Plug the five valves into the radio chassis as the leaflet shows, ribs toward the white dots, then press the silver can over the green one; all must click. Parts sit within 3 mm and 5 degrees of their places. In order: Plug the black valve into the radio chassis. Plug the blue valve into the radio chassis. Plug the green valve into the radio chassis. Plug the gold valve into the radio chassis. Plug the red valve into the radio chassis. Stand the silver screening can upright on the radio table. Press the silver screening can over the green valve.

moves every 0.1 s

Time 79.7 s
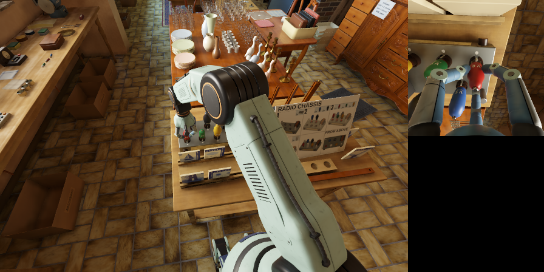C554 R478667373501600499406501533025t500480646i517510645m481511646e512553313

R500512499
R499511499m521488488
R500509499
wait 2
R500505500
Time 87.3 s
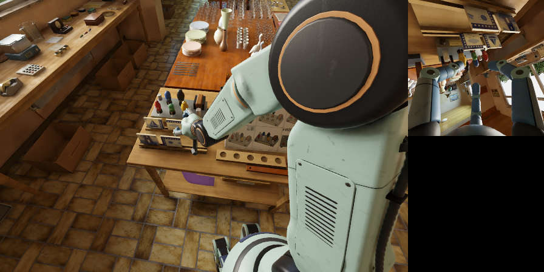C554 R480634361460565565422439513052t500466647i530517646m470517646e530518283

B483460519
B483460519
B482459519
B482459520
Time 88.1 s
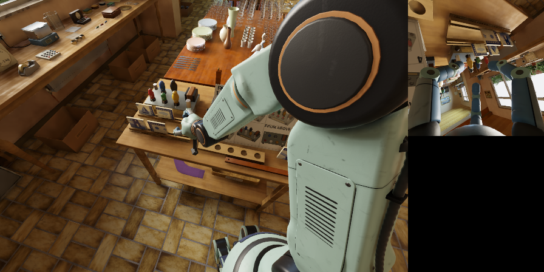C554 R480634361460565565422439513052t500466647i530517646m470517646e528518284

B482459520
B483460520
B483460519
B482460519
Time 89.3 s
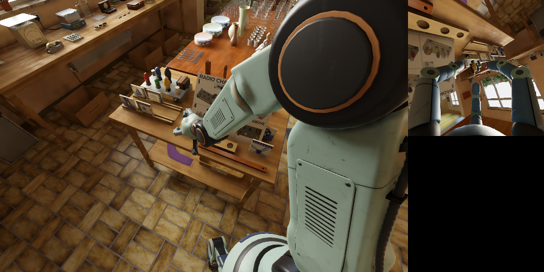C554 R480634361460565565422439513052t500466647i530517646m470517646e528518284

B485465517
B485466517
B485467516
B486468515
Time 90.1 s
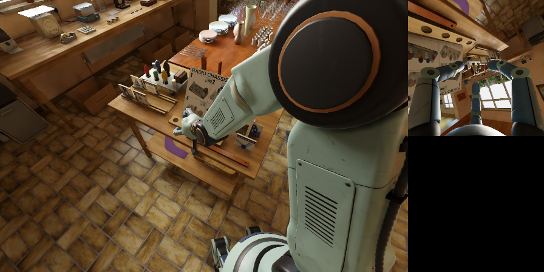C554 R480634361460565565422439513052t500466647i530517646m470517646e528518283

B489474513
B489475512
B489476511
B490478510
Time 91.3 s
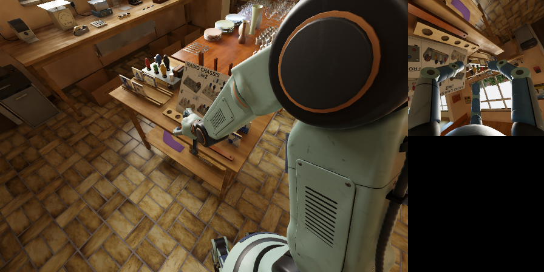C554 R480634361460565565422439513052t500466647i530517646m470517646e529518283

B496491504
B497493504
B497494503
B498495502
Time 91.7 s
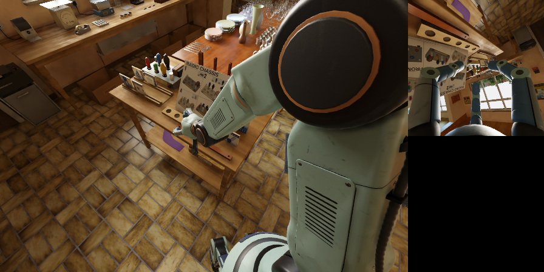C554 R480634361460565565422439513052t500466647i530517646m470517646e530518283

hold
B499499501
hold
hold
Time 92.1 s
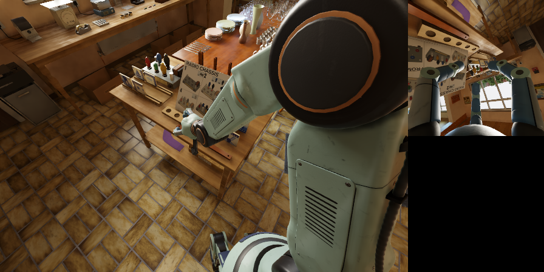C554 R480634361460565565422439513052t500466647i530517646m470517646e530518283

hold
hold
hold
hold
B501499500
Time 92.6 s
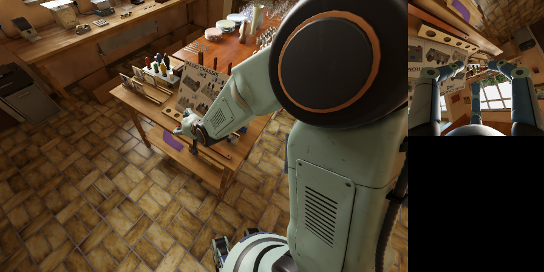C554 R480634361460565565422439513052t500466647i530517646m470517646e530518283

B504495500
B509489501
B514483501
B519477501
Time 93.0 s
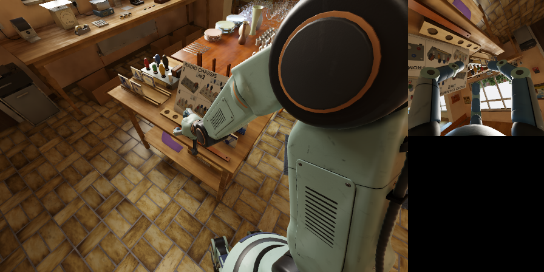C554 R480634361460565565422439513052t500466647i530517646m470517646e530518283

B522472501
B525469502
B527467502
B528466502
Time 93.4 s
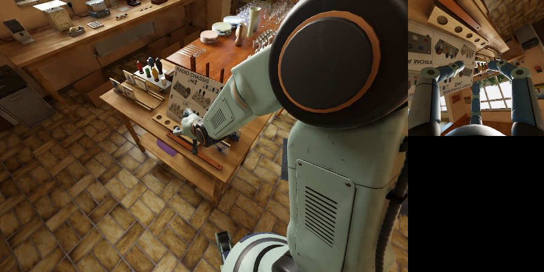C554 R480634361460565565422439513052t500466647i530517646m470517646e531518285

B528466502
B527467502
B526468502
B523471502
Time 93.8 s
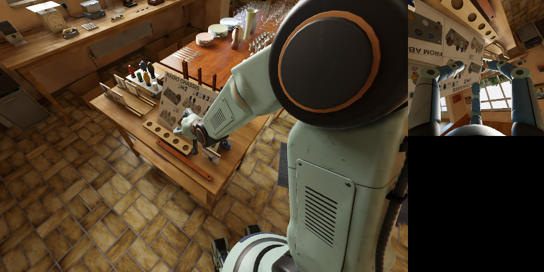C554 R480634361460565564422439513052t500466647i530517646m470517646e530518283

B520475501
B516480501
B511486501
B506492501
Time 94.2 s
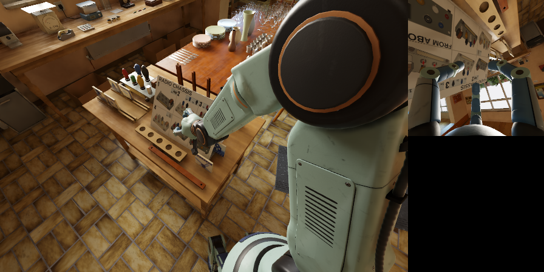C554 R480634360460565564422439513052t500466647i530517646m470517646e529518282

hold
hold
hold
hold
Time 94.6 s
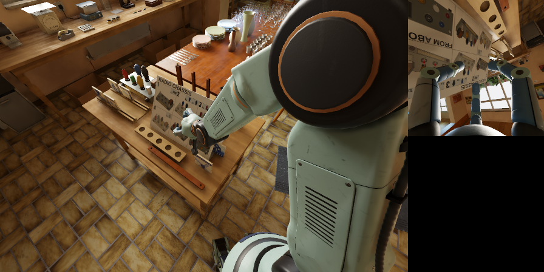C554 R480634361460565565422439513052t500466647i530517646m470517646e530518283

hold
R501491500
R502481501
R508469504500502500500
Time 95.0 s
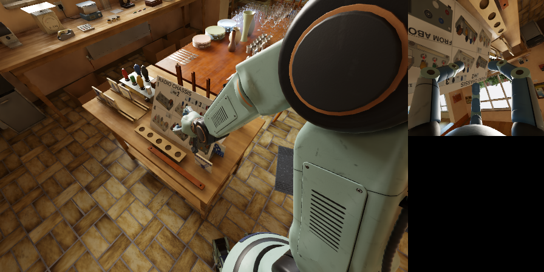C554 R480630361460565565422439513052t500466647i530517646m470517646e532516280

R516460510500504500500
R529461518500507499500
R540469525501509499500
R546481530501511499500
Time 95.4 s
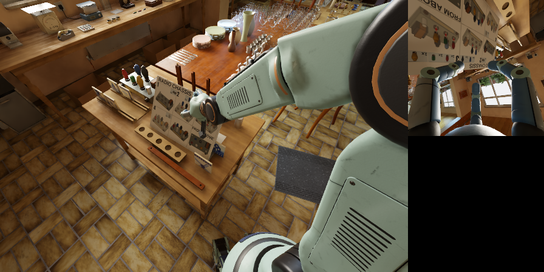C554 R492614368467565569423440520052t500466647i530517646m470517646e540511270

R550491533501512499500
R552497535502512499500
R553500535502512499500
R553502534501512498500
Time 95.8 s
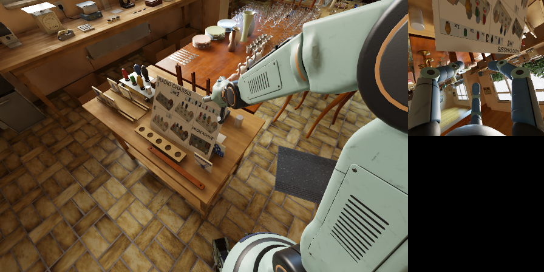C554 R515612383480564574427440532052t500466647i530517646m470517646e543512274

R553503533500512498500
R552511532493511497500
R549519530485510497500
R542526526478509497500
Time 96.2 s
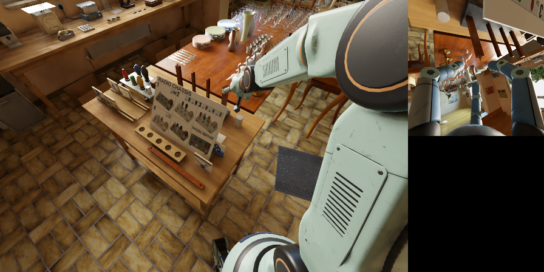C554 R537616396494572569431447550052t500466647i530517646m470517646e545516284

R535531521473507497500
R526534516471505497500
R519538513470504498500
R514545511470504500500
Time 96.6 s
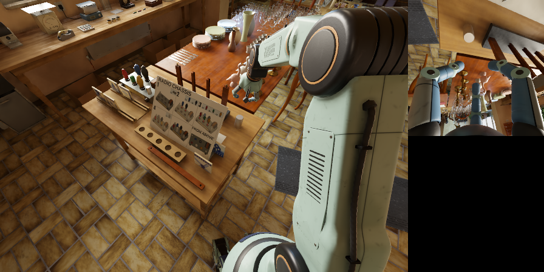C554 R549632403501595532435476572052t500466647i530517646m470517646e548531305

R511550509473503501500
R507550505480502501500
R504547503488502501500
R502533501495501500500
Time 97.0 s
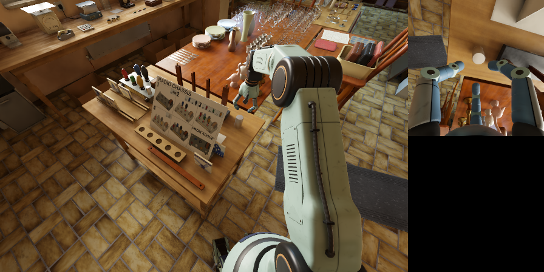C554 R553654404500600501438499579052t500466647i530517646m470517646e550556323

R500520500
R499509500
R500503500
hold
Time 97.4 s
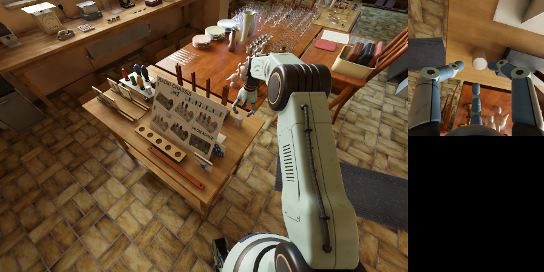C554 R553659404500600500438500579052t500466647i530517646m470517646e550559325

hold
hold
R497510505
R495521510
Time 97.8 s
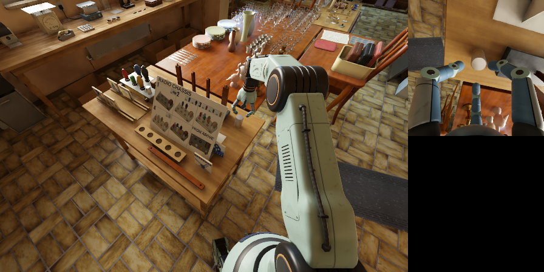C554 R552662406500600500438500579052t500466647i530517646m470517646e550561326

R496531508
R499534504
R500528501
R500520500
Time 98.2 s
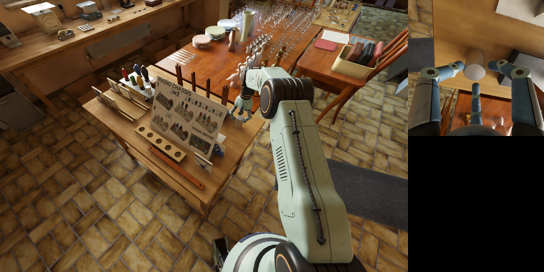C554 R552675407500600500438500579052t500466647i530517646m470517646e550571329

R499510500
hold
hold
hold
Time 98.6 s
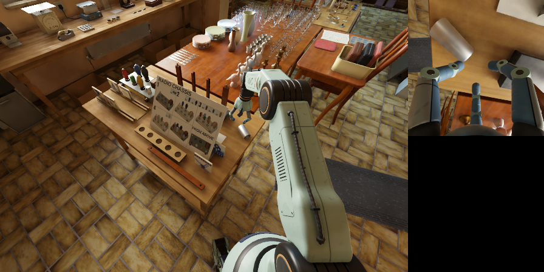C554 R551677407500600500438500579052t500466647i530517646m470517646e550573330

hold
R501493499500498500500t500494500i505503500m495503500
R501486498500494500500t500486500i511507500m488507500
R502488493500484500500t500488500m489506500
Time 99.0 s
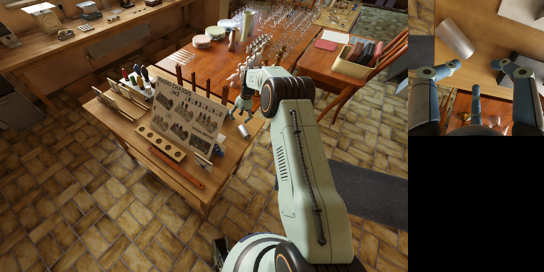C554 R552673406500600500432500574069t500457647i536521646m464521646e550570329

R503494488500472500500
R504496484500465500500
R504495483500461500500
R504495482499459500500
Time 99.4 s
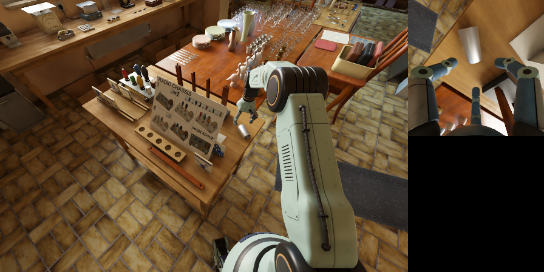C554 R553671400500600501406500535078t500453647i540523646m459523646e551562326

R505496483499460500500
R504496484500464500500
R503496486500468500500
R502497490500476499500
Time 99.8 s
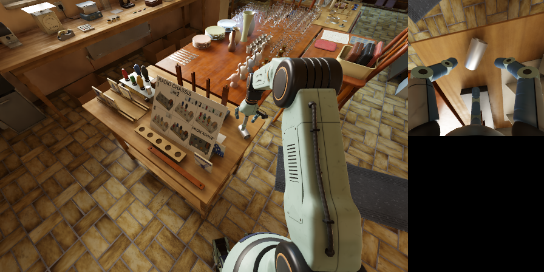C554 R555669393500600500402500481078t500453647i540524646m459524646e551555322

R502499493500484499500
R501499497500492500500
hold
hold
hold
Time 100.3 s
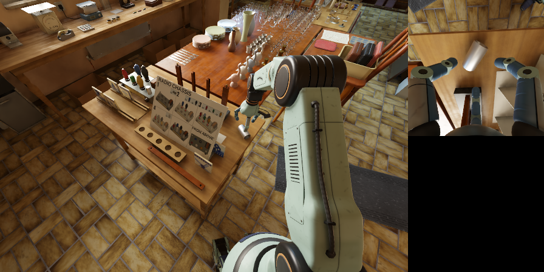C554 R555669391500600500406500466078t500453647i540524646m459524646e551553321

hold
R500510499
R500520498
R500525498500499500500
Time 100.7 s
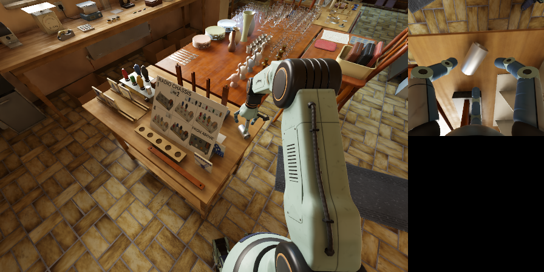C554 R555675391500600500406500466078t500453647i540524646m459524646e552555323

R500525498
R500523499
R500521500
R500518500
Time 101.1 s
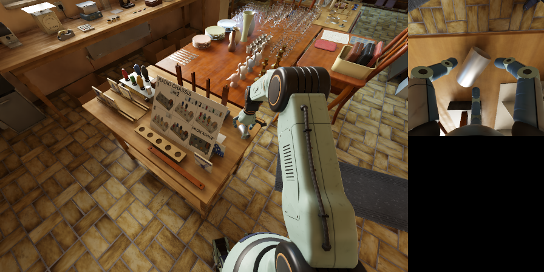C554 R555685390500600500406500465078t500453647i540524646m459524646e552562326

R500516500
R500509500
hold
hold
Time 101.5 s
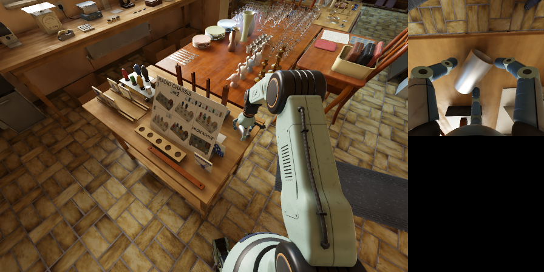C554 R555688390500600500406500465078t500453647i540524646m459524646e552564327

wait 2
Rt500505500i496497500m504498500
hold
Rt500505500i496497500m504498500
Rt500505500i496498500m504498500
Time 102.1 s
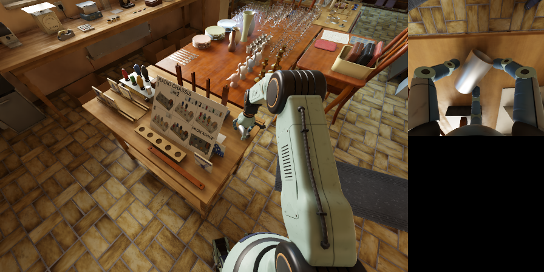C554 R555688390500600500406500465069t500458647i537521646m463522646e552564327

Rt500505500i496498500m504498500
Rt500505500i496498500m504498500
Rt500505500i496498500m504498500
Rt500501500i496498500m504498500
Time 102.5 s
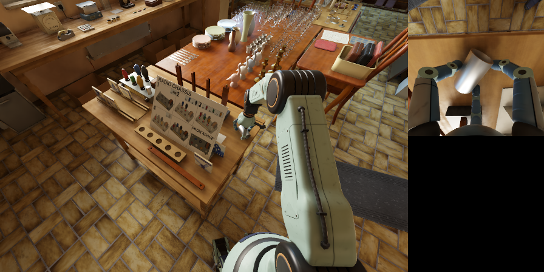C554 R555688390500600500406500465060t500463647i533519647m467520646e552564327

Ri496497500m504497500
Ri496497500m504497500
Ri496497500m504497500
Ri496497500m504497500
